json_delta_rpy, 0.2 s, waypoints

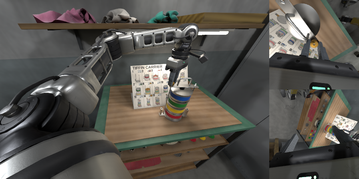R 222 -260 1267, 11 52 -85, -13 85 50, 110. L 499 233 1120, 0 0 -100, -100 2 0, 24. Base. Head 49 35. Camera 98 66 1352, 54 61 -58, 75 -66 0

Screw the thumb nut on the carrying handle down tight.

{"right": {"position": {"x": 0.0, "y": 0.0, "z": -0.1}}, "left": {"position": {"x": 0.2, "y": 0.2, "z": 0.1}, "rotation": {"roll": -0.1, "pitch": -0.2, "yaw": -10.8}, "grip": 0.19}, "head": {"pan": -0.1, "tilt": 0.0}}
